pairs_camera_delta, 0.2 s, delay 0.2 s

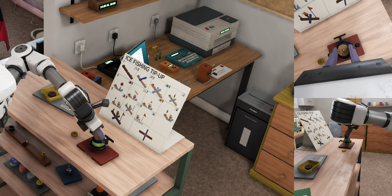R -187 137 1709, 28 59 75, 59 51 -62, 34. Camera 1959, 13 -83 -55

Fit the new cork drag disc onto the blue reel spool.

position x=+0 y=+5 z=+3 rotation rx=+0.0 ry=+0.0 rz=-0.2 grip=+10
